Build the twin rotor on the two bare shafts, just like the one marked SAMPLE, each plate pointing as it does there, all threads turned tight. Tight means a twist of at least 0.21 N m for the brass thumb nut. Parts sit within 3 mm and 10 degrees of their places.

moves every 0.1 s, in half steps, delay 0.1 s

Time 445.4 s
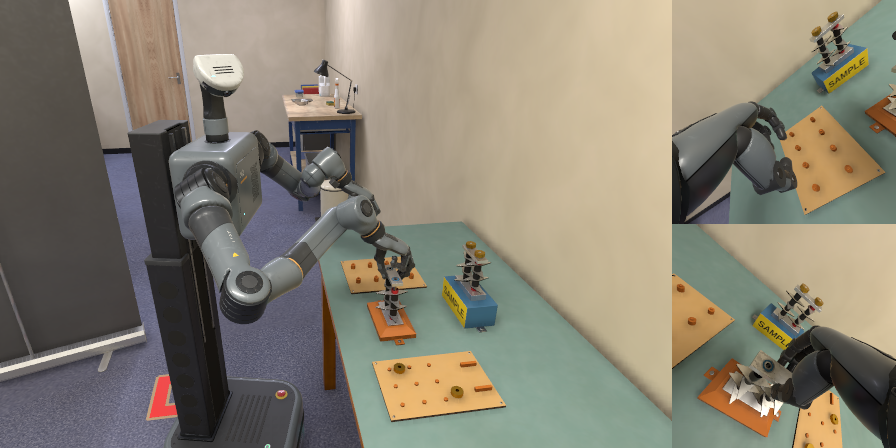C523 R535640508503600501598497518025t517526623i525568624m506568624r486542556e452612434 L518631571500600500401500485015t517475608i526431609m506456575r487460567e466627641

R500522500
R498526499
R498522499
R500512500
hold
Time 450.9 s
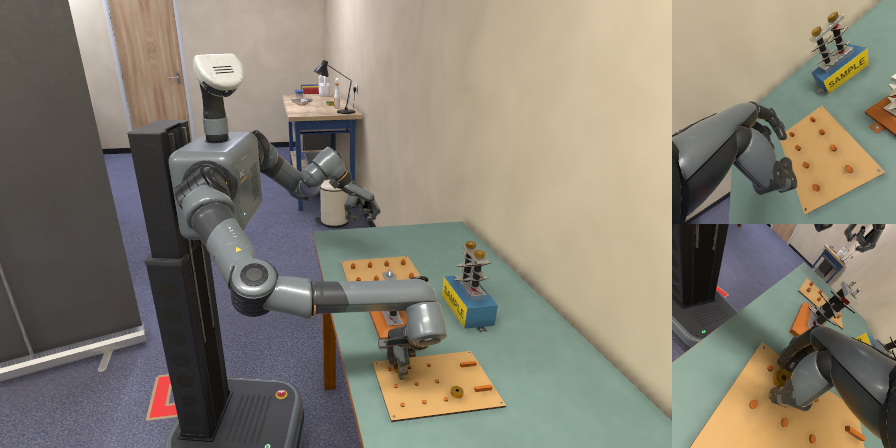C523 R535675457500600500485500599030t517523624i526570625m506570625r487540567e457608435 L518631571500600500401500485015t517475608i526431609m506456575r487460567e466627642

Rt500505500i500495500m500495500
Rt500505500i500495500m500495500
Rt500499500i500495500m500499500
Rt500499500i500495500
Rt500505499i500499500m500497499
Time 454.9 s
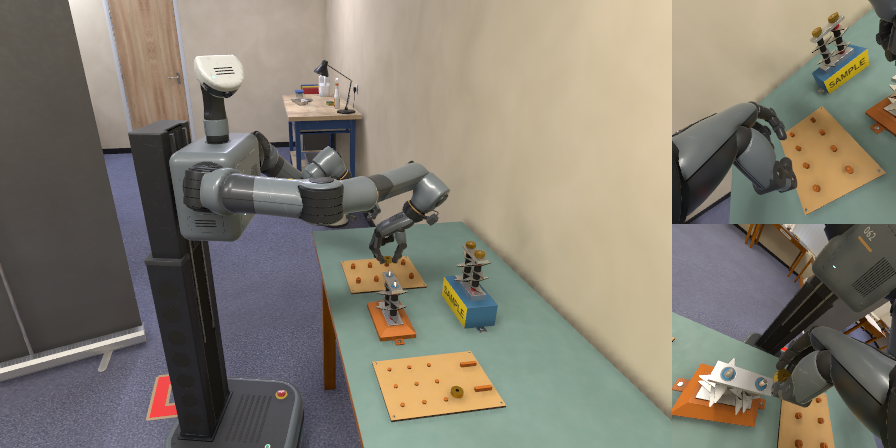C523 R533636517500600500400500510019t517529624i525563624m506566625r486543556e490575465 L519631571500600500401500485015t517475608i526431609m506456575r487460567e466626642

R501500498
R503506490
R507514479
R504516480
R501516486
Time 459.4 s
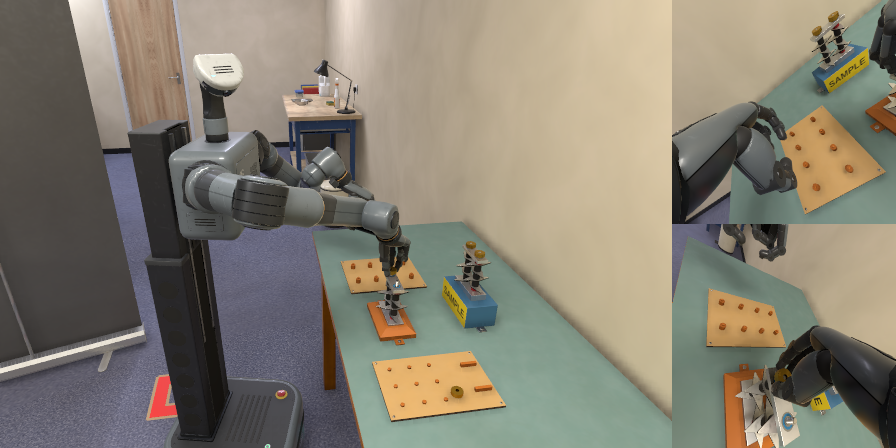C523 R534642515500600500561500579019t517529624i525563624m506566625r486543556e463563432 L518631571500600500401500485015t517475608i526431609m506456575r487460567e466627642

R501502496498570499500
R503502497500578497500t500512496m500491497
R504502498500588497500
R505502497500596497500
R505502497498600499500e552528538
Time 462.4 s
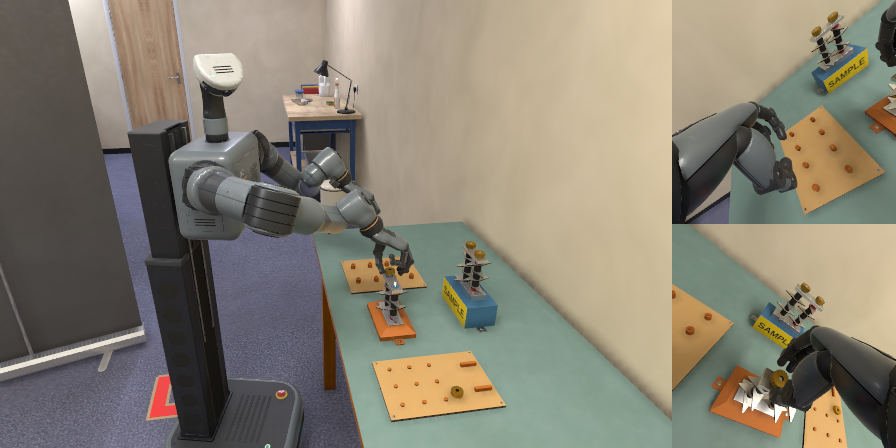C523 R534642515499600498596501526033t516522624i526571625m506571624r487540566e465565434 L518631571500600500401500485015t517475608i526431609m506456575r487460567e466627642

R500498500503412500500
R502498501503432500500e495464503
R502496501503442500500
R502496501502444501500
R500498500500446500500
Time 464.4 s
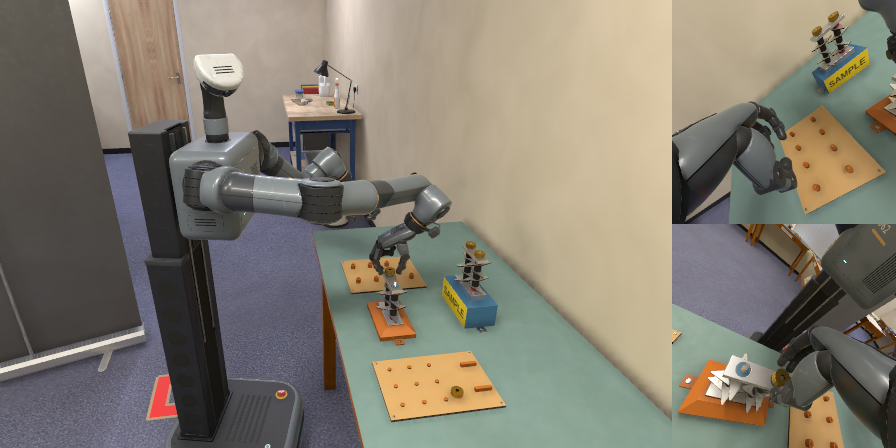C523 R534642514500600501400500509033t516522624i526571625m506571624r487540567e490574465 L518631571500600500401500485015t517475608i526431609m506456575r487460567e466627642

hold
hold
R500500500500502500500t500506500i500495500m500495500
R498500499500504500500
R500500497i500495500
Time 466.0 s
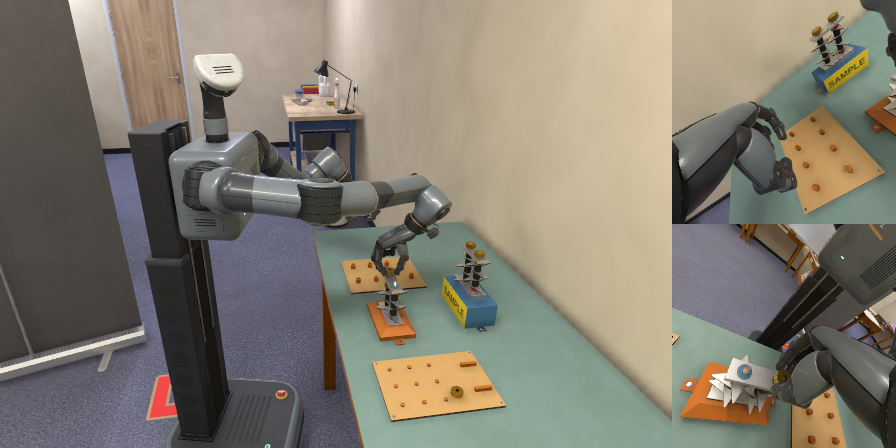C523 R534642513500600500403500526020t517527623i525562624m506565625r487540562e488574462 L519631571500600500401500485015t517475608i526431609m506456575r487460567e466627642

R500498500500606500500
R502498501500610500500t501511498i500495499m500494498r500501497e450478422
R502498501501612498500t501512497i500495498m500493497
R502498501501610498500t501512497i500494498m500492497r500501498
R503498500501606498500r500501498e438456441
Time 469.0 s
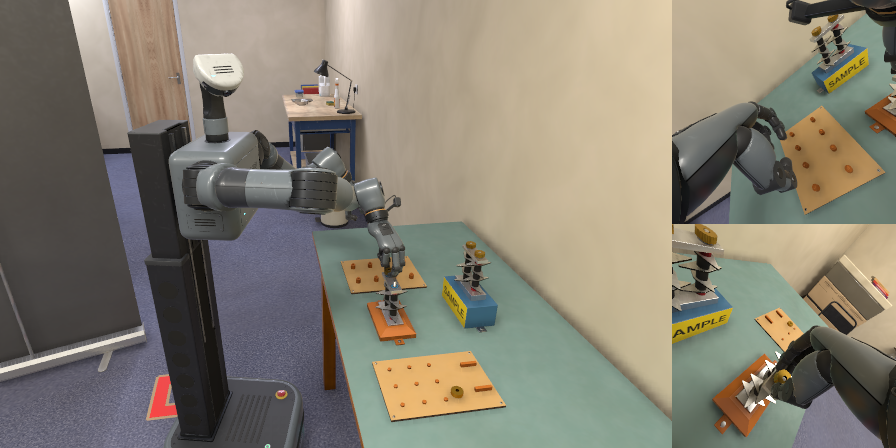C523 R535643514500600500542500409020t517527624i525561624m506565625r486543556e486566459 L519631571500600500401500485015t517475608i526431609m506456575r487460567e466627642

Rt500505499i500498499m500497499
R498498499500498500500t500500501i500501500m500501500
R498498499500496500500t500499500
R498498499500496500500t500499500i500502500m500502500
R500498500500496500500t500498499i500503500m500503500
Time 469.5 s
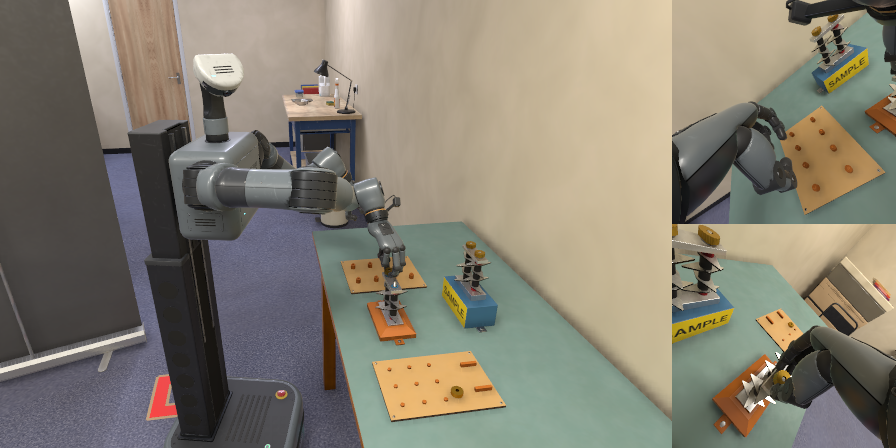C523 R535642514500600500544500410023t517525624i525563624m506566625r486543556e486566458 L518631571500600500401500485015t517475608i526431609m506456575r487460567e466627642

R500500500500496500500t500497500i500504500m500504500
R500500500500464500500t500496500i501508500m500505500r500499504
R501500498500422500500t500498500i501506500m500503500r500498506e467478449
R498498499500398500500t500500499r500498507
R497498500500392500500t500501500r500499506
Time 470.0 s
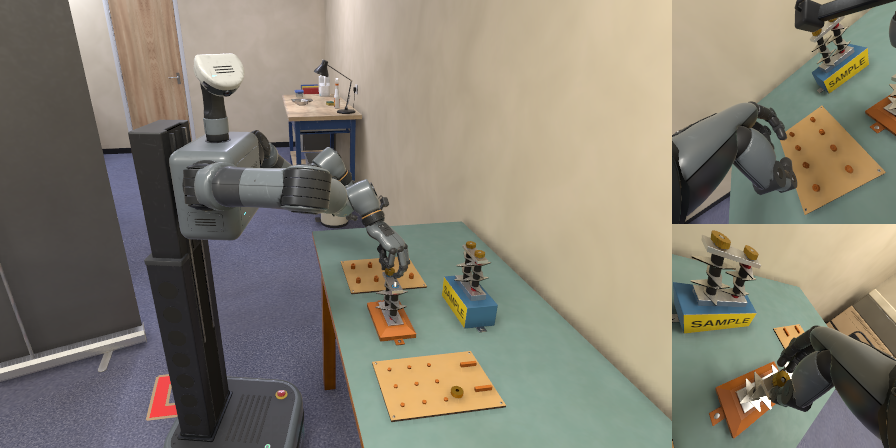C523 R535642514500600499581500442033t517521623i526571624m506571625r487541562e480562449 L519631571500600500401500485015t517475608i526431609m506456575r487460567e466627642

R499500502500390500500r500500504e436488429
R500500500500390500500r500500503
R500500500503392500500e438484449
R499500502502394501500
R499498502503412500500e477462494
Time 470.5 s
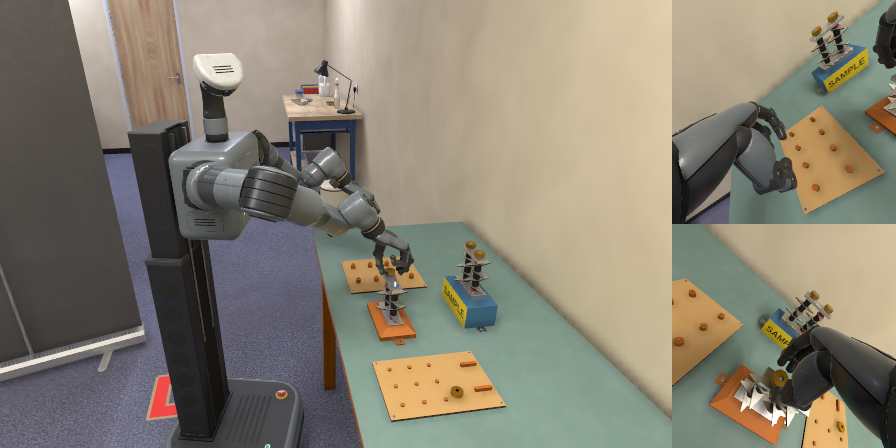C523 R534642515500600498592501539033t517522624i526571624m506571625r487540567e465558435 L518631571500600500401500485015t517475608i526431609m506456575r487460567e466627642

R502496501503438500500
R502496501503456500500
R500498503502462501500
R500498500500462500500
R501498498500462500500e512468526
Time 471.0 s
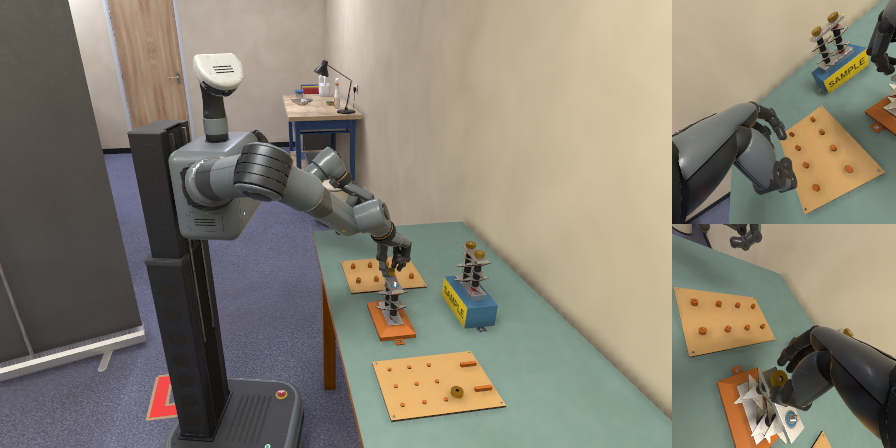C523 R534642515500600500564500576033t517522624i526571624m506571625r487540567e466547440 L518631571500600500401500485015t517475608i526431609m506456575r487460567e466627642

R500500500500460500500t500501500
R497502500500458500500e504544483
R496502499499456502500
R498502496499456502500e505564481
R498500499499452502500e509568486
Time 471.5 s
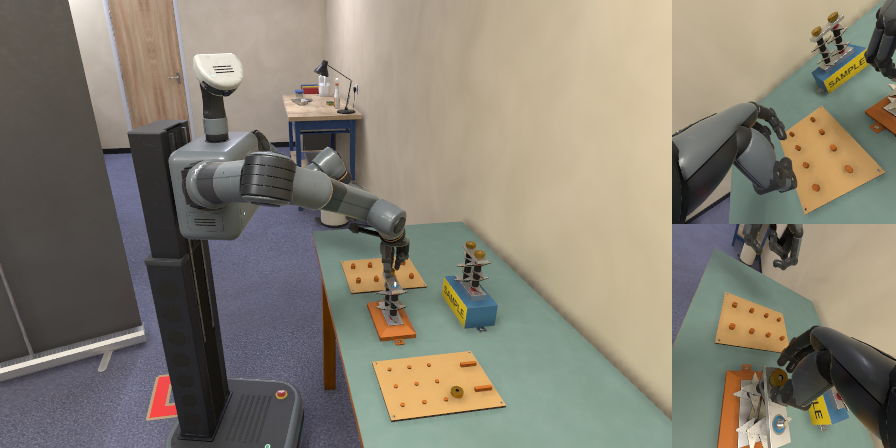C523 R534642515501600500530500595032t517522624i526571624m506571625r487540567e468557437 L518631571500600500401500485015t517475608i526431609m506456575r487460567e466627642

R497502497499432502500
R497502497500406500500
R498502499502394501500
R498502499500390503500e563540568
R498502499499390502500
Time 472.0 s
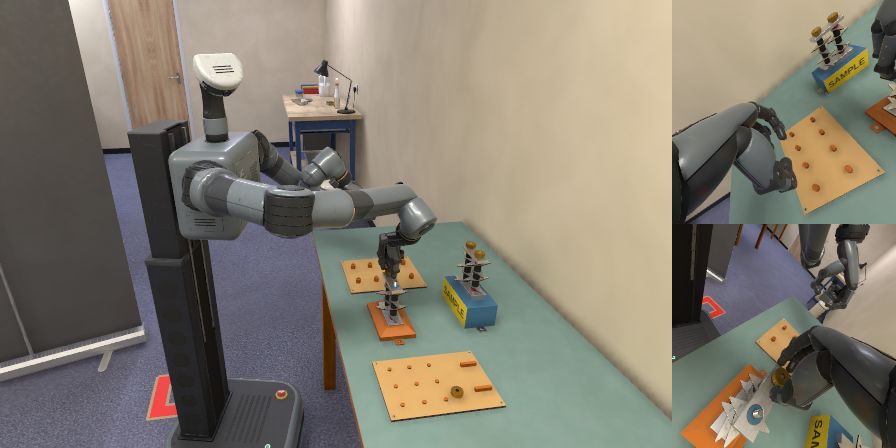C523 R534643514500600501448499585032t517523624i526571624m506571625r487540567e479572446 L519631571500600500401500485015t517475608i526431609m506456575r487460567e466627642

R498500499498390499500e553516580
R500500497498390499500e548500584
R500500497497396500500
R501500498496432499500
hold
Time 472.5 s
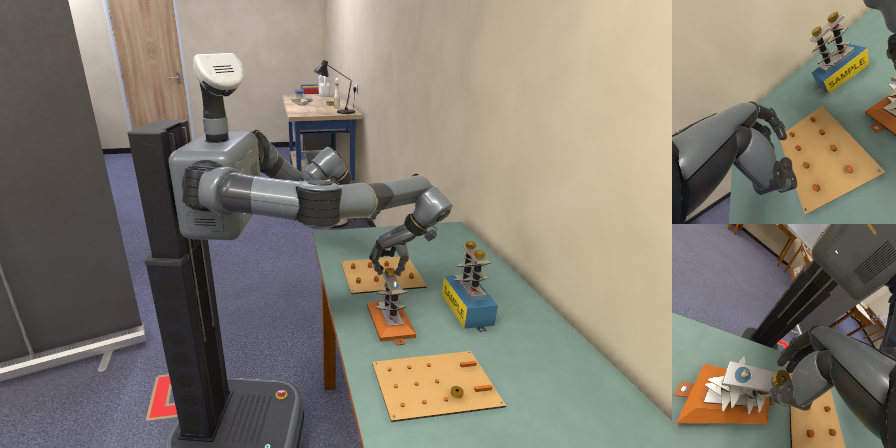C523 R534643514499600502401499511032t517523624i526571624m506571625r487540567e489575464 L519631571500600500401500485015t517475608i526431609m506456575r487460567e466626642

hold
hold
hold
hold
R500500500500502500500t500506500i500496501m500495500
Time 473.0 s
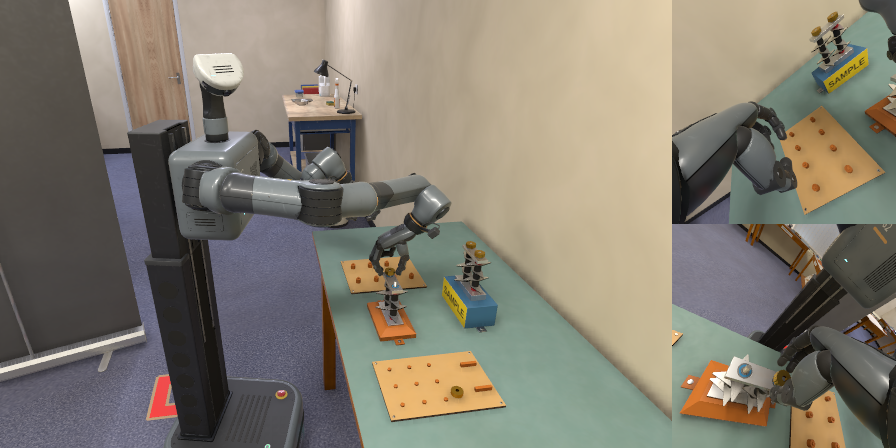C523 R534643513500600500400500510032t517523624i526571624m506571625r487540567e489575465 L518631571500600500401500485015t517475608i526431609m506456575r487460567e466626642

R500500500500504500500e500496500
Ri500496500m500495500e502494501
Rt500499500i499493500m500495500
Ri499493500m500497500
Rm500500499
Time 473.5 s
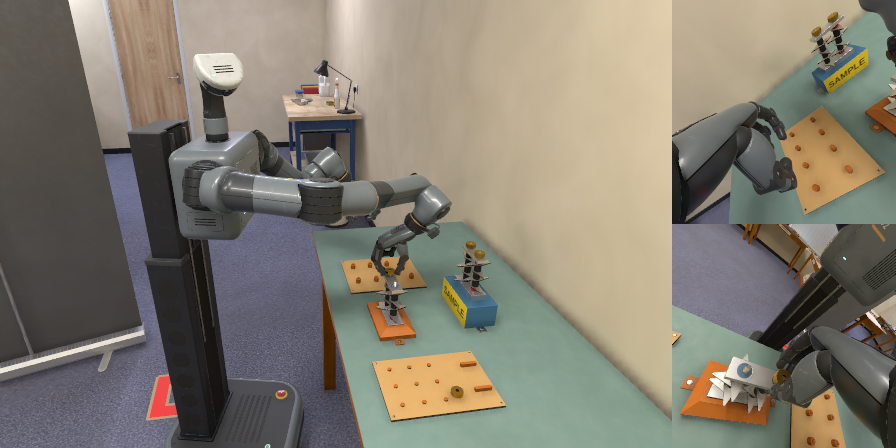C523 R534642513500600500401500511023t517525624i525563625m506565625r487540567e490574465 L518631571500600500401500485015t517475608i526431609m506456575r487460567e466626642

Rt500503499i500498499m500498499
R501502498t501509499i500497499m500496499r500500499
Rt501513497i500495498m500494498r500500497
hold
Ri500494498m500494498r500500497
R500500500500508500500r500500497
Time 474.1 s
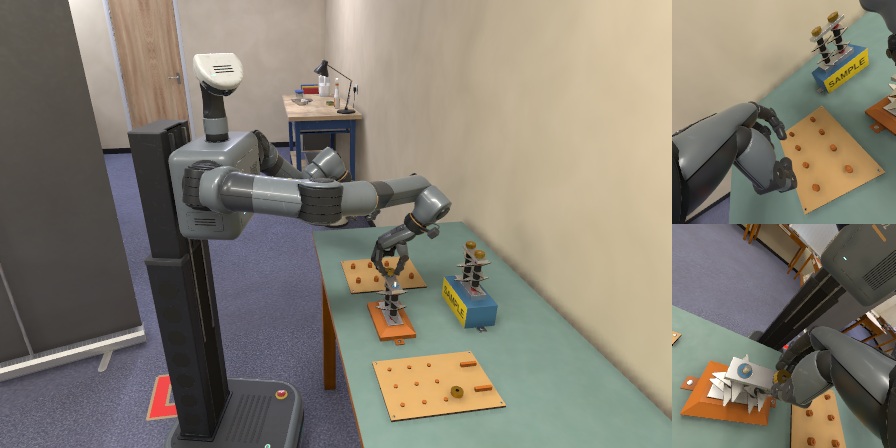C523 R534643513500600500401500511020t517527624i525562625m506565624r487540564e489574465 L518631571500600500401500485015t517475608i526431609m506456575r487460567e466626642

R499500502500546500500r500500497
R499500502500588500500e475494443
R502498501500606500500t501511498m500493498r500500497
R502498501500610500500t501513497i499494498e448478421
R502498501500610500500t501514496i499493498m500492497r500501497
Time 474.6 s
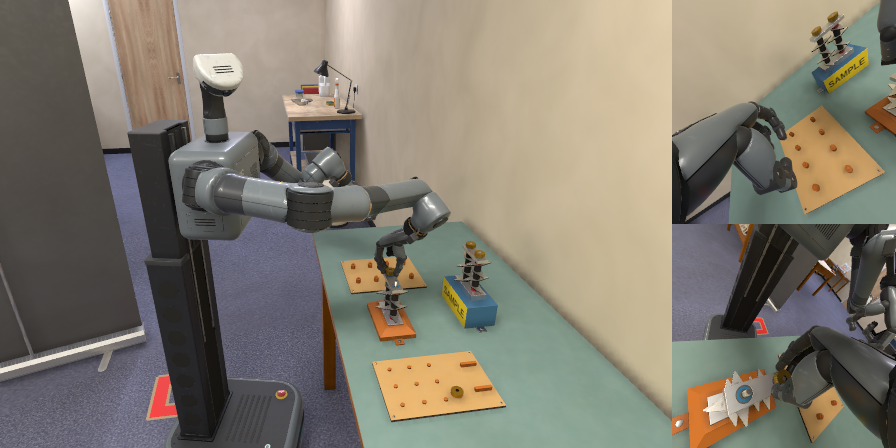C523 R534643514500600499435501576020t516527624i525562625m506565625r487540559e482572450 L518631571500600500401500485015t517475608i526431609m506456575r487460567e466626642

R502498501501610498500e439466429
R503498500501606498500t502513497m500491497
R503498500501602498500r500501499e446448458
R503498500501582498500
R503498500501560498500
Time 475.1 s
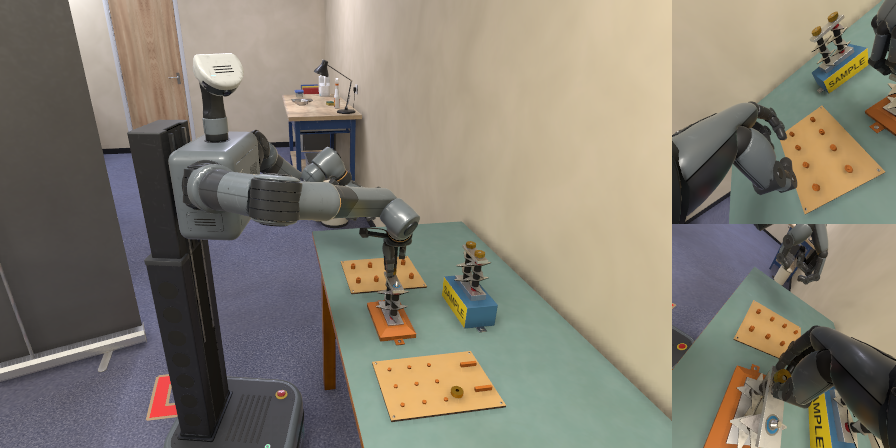C523 R534643515500600499523501597019t517528624i525562625m506565625r487542557e468560437 L518631571500600500401500485015t517475608i526431609m506456575r487460567e466627642

R504498501501548498500e488452505
R504498498500546497500
R504496498500544497500e494448516
R501498498501544498500
R500500500500544500500
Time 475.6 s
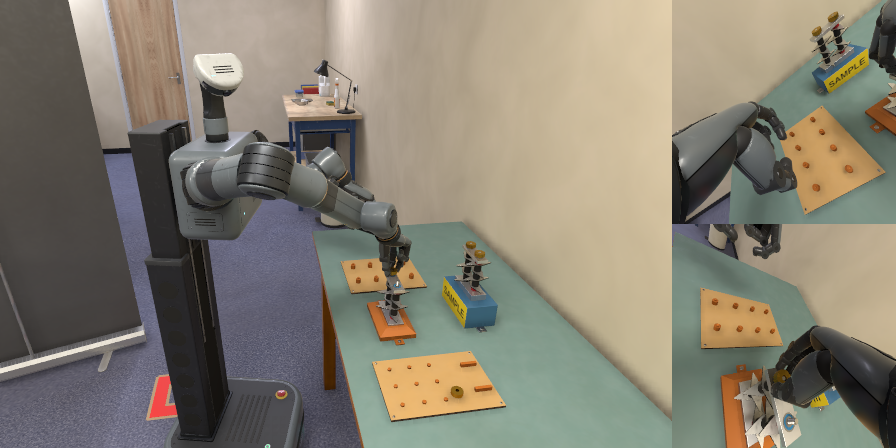C523 R534642515500600499559500581019t517527624i525562625m506564625r487542557e466550439 L518631571500600500401500485015t517475608i526431609m506456575r487460567e466627642

R498500499500544500500
R501498496501546498500
R503498497501550498500
R503500497498572499500e511530499
R501502498500598500500
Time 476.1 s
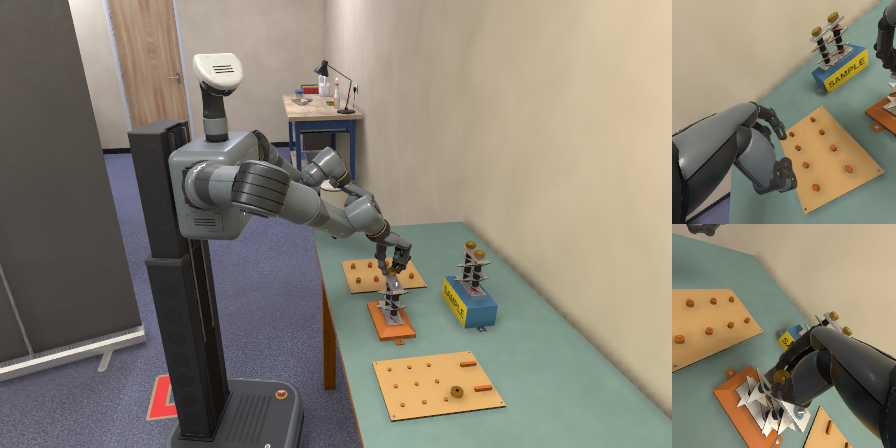C523 R534642515500600499593501538019t517527624i525562625m506564625r487542557e465558435 L518631571500600500401500485015t517475608i526431609m506456575r487460567e466627642

R503502500501608498500e551518539
R501502498501610498500t500514496r500501499
R503500497500610500500e565510566
R500500497499610502500
R497500497497610500500e558518577
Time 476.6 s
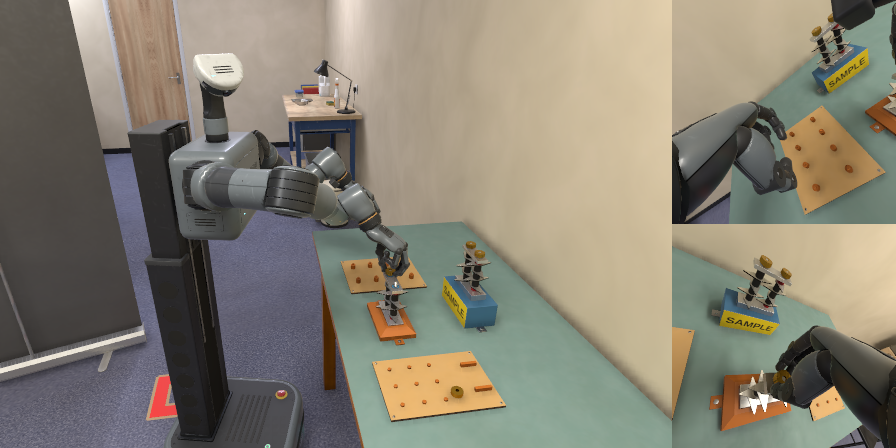C523 R535642514500600501580500440019t517527624i525561625m506564625r486543556e480563449 L518631571500600500401500485015t517475608i526431609m506456575r487460567e466627642

R494502498499602502500
R496500499499564502500
hold
hold
R498498499500500500500
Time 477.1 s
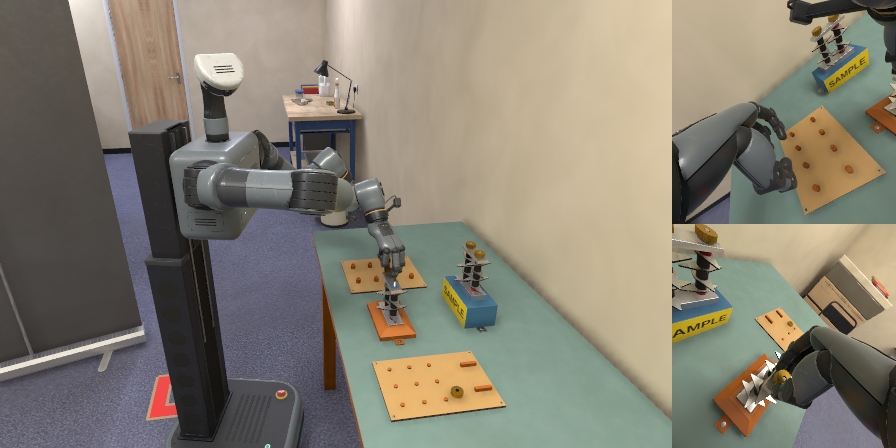C523 R535643514500600500542500409019t516526624i525561625m506564625r486543556e486567458 L519631571500600500401500485015t517475608i526431609m506456575r487460567e466626642

Ri500495498m500492496
Rt500511497i500496499m500494497
R498498499500498500500t500504499i500499499m500498499
R498498499500496500500t500499500i500501500m500501500
R498498499500496500500t500499500i500501500m500501500
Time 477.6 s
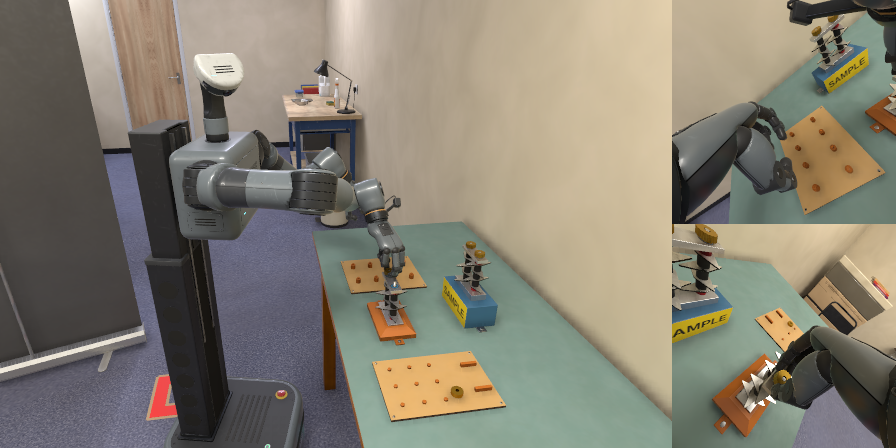C523 R535643514500600500543500410022t516525624i525562624m506564625r486543556e486566458 L519631571500600500401500485015t517475608i526431609m506456575r487460567e466626642

R498498499500496500500t500499500i500502500m500502500
Rt500498500i500503500m500503500
R500500500500490500500t500495500i501508500m500506500r500499502
R500500500500452500500i501509500r500499505e482484472
R502500501500412500500t500498500i501506500r500499506
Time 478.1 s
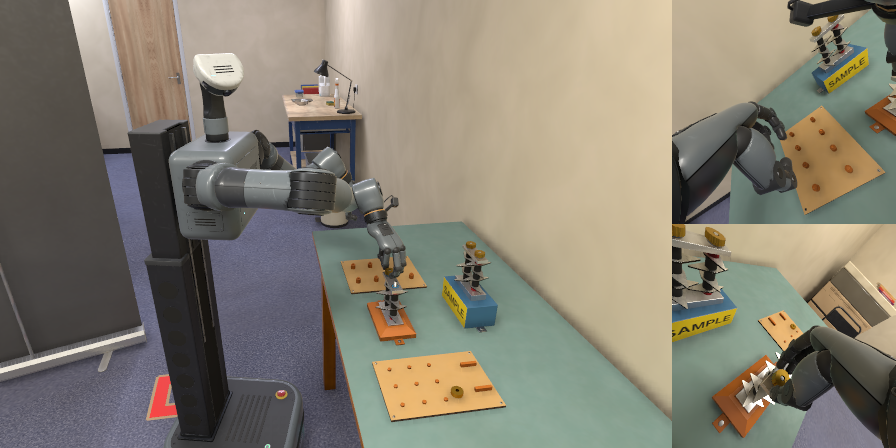C523 R535643514500600500558500418033t517520624i526569625m506570625r487542558e484565455 L519631571500600500401500485015t517475608i526431609m506456575r487460567e466627642

R500498500500394500500t500502500i500502500r500499505e448478431
R500498500500390500500r500499505
R500498500500390500500r500499504e434484430
R499500502500390500500r500499503
R499498502503392500500r500499502e443482456
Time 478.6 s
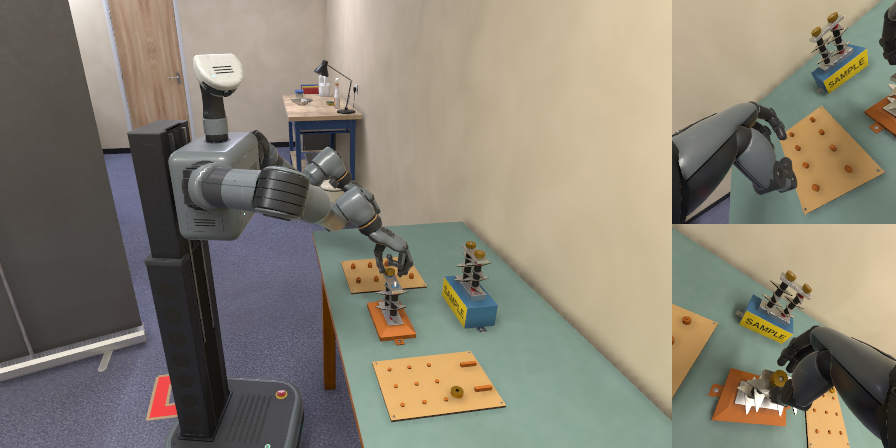C523 R534642515500600499600500506033t517521624i526571625m506571625r487541565e469560438 L518631571500600500401500485015t517475608i526431609m506456575r487460567e466627642

R499500502502396501500
R502498501503422500500r500500501e483462499
R502496501503450500500
R500496503501464498500
R500498503501468498500
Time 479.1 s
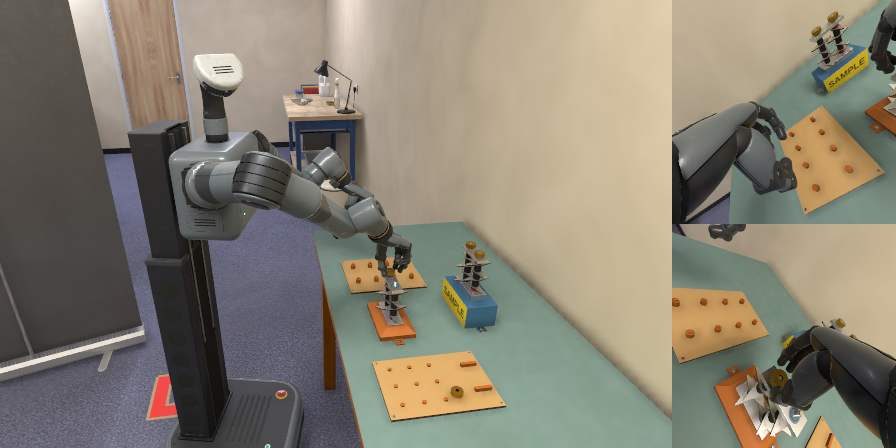C523 R534642515500600499575500566033t517522624i526571625m506571625r487540567e465552437 L519631571500600500401500485015t517475608i526431609m506456575r487460567e466627642

R499500502502468501500
R500498500500466500500
R503498500498466499500e514470527
R500500500499464502500
R497502500499460502500
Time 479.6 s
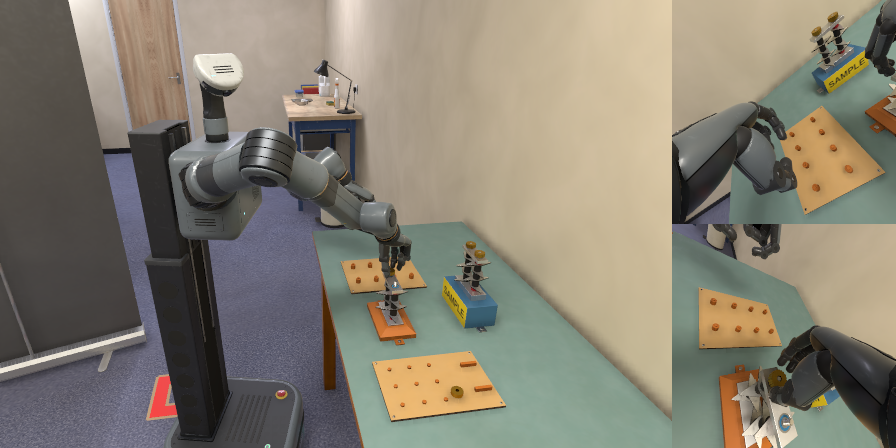C523 R534642515501600500550500586034t516521624i526571625m506571625r487540567e467546442 L518631571500600500401500485015t517475608i526431609m506456575r487460567e466626642

R497502497499458502500
R498500496500458503500t501502499
R497500497500454503500t500501500
R496502499500430500500
R497502497500404500500e545556530
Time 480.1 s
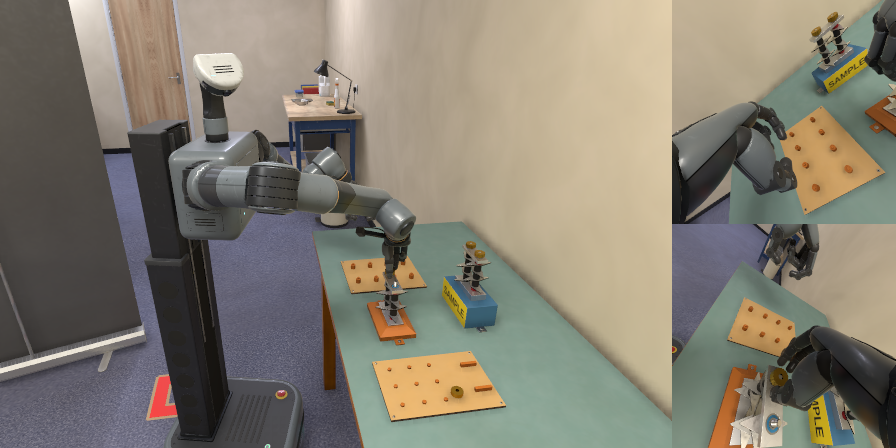C523 R534642514500600500513500599032t517523624i526571625m506571625r487540567e469557439 L518631571500600500401500485015t517475608i526431609m506456575r487460567e466626642

R500502497500394500500
R500502500500392500500e561542564
R498502499499390502500
R497502497497390500500e556520583
R500502497497390500500e545502587
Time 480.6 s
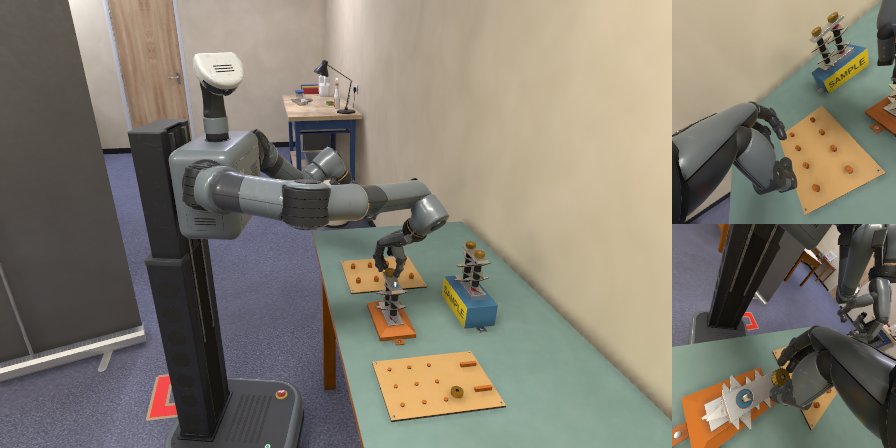C523 R534643514500600502417499555032t517523624i526571625m506571625r487540567e485571456 L519631571500600500401500485015t517475608i526431609m506456575r487460567e465626642

R501500498497398500500
R501500498497438500500
R501500498497478497500
R501500496497496497500
hold
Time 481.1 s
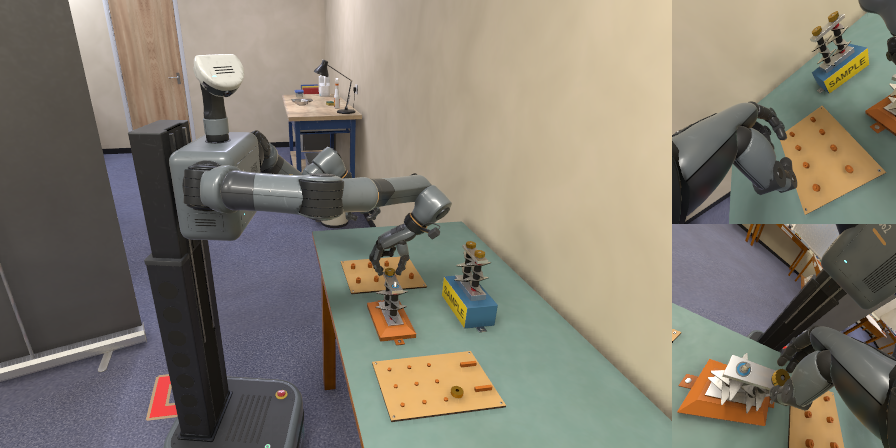C523 R534643513500600501400500509032t517523624i526571625m506571625r487540567e490572466 L518631571500600500401500485015t517475608i526431609m506456575r487460567e466627642

Rt500504500i500498500m500497500
R502500501500502500500t500506500i500496500m500495500
R500500500500504500500i500496500m500495500
Rt500500499i500495500m500495500
Rt500499499i500495500m500495500
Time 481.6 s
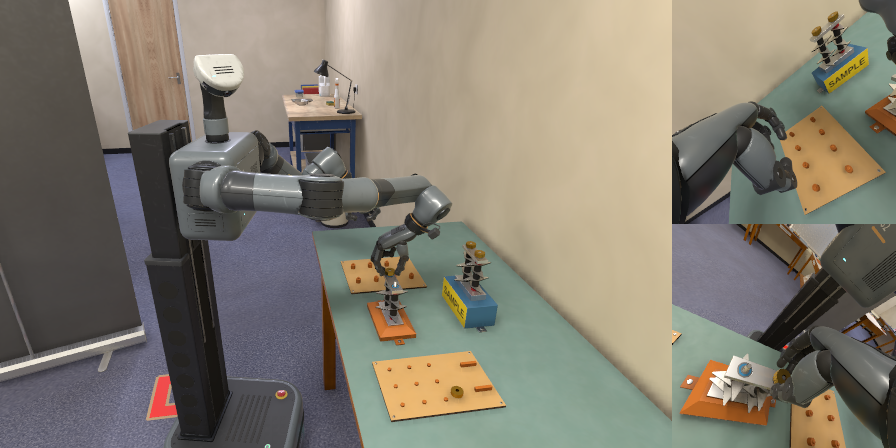C523 R534643513500600501401500511024t516526624i525567625m506566625r487540567e490572466 L519631571500600500401500485015t517475608i526431609m506456575r487460567e466627641

Ri500495500m500500499
Ri500495500m500501499
Ri500495500
Rt500502500i500499500m500499500
Rt501506499i500498499m500496499r500500498
Rr500500497
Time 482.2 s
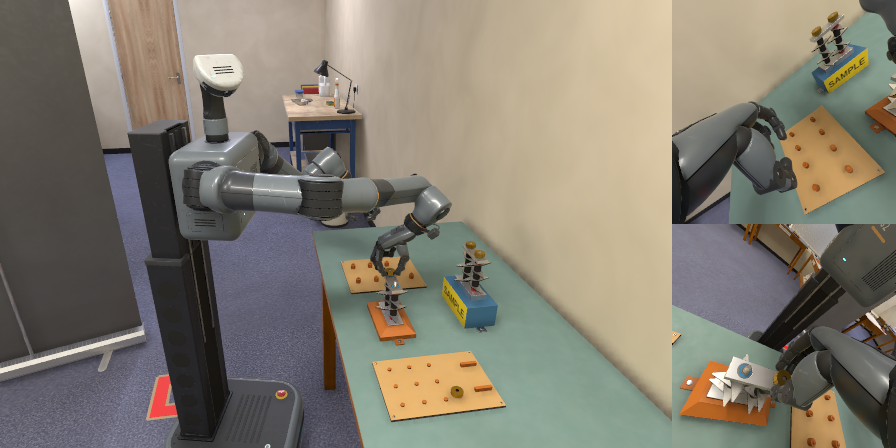C523 R534643513500600501401500511022t517525623i525562625m506565624r487540567e490572465 L518631571500600500401500485015t517475608i526431609m506456575r487460567e466627641

Rt501506499
R500500500500508500500t501507499i500497499r500500497e498490499
R499500502500546500500t501508499i500496499m500496499r500500497
R499498502498588499500r500500497
R500498500500606500500t500509498i500494499m500494499r500500497e462484427
